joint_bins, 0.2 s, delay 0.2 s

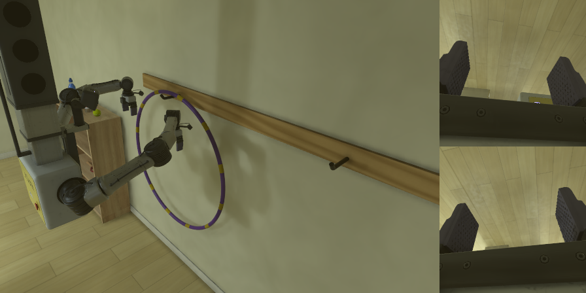R joints 115 17 -99 65 -68 98 -132, 613 -99 1260, 0 0 -100, 0 -100 0, 94. L joints 139 33 -123 72 128 -101 30, 553 284 1369, 0 0 -100, 0 -100 0, 94. Torso joints 527. Base. Camera -251 -1353 1989, 63 64 -43, 73 -68 4

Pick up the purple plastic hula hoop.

128 128 129 127 128 129 128 255 128 128 129 127 128 127 128 255 142 128 128 128
